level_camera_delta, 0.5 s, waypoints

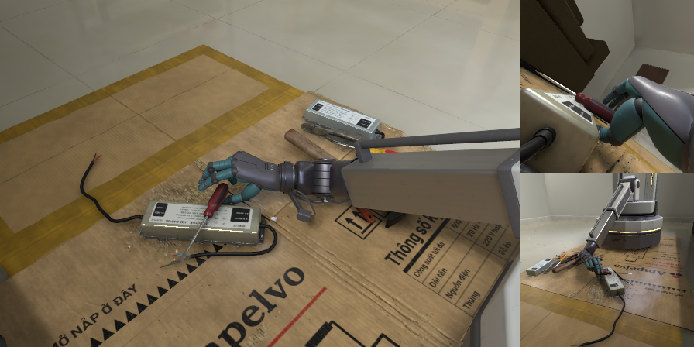R -96 597 584, -83 55 -4, -55 -83 1, 44, tips 15 18 122, 23 77 123, 6 77 123, -9 31 79, -18 32 70. Camera 655, 0 68 73, 100 0 0

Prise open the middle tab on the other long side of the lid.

R516495495496519448501t500500500i500500500m500500500r500500499l500500501
